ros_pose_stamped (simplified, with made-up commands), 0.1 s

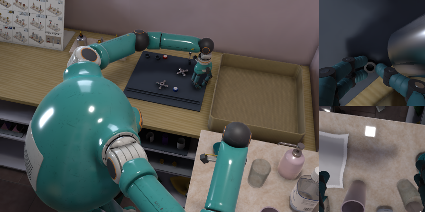R 303 -382 254, 0 1 -100, 50 87 0, 126, tips 0 -75 146, 12 74 147, -12 74 147. L 615 228 25, 1 0 -100, 100 1 1, 11, tips 0 14 145, 12 -14 147, -12 -13 146. Base. Camera -128 -790 1187, 31 61 -73, 90 -44 1
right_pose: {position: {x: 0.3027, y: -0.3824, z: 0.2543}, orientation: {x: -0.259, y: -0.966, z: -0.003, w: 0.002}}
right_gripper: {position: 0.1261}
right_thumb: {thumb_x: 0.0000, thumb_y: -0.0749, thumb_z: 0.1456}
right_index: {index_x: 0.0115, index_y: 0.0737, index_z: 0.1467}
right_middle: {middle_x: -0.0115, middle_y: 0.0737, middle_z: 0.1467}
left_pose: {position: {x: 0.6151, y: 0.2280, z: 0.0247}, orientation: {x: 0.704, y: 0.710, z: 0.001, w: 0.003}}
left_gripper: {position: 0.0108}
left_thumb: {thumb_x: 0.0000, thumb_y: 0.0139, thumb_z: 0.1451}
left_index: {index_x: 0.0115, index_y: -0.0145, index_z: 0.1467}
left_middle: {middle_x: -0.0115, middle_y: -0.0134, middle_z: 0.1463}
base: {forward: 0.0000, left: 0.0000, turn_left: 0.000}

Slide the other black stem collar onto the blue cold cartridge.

right_index: {index_x: 0.0115, index_y: 0.0736, index_z: 0.1468}
right_middle: {middle_x: -0.0115, middle_y: 0.0736, middle_z: 0.1468}
left_pose: {position: {x: 0.6151, y: 0.2279, z: 0.0245}, orientation: {x: 0.704, y: 0.710, z: 0.001, w: 0.003}}
left_gripper: {position: 0.0000}
left_thumb: {thumb_x: 0.0000, thumb_y: 0.0081, thumb_z: 0.1425}
left_index: {index_x: 0.0115, index_y: -0.0094, index_z: 0.1447}
left_middle: {middle_x: -0.0115, middle_y: -0.0093, middle_z: 0.1453}
base: {forward: 0.0000, left: 0.0001, turn_left: 0.000}
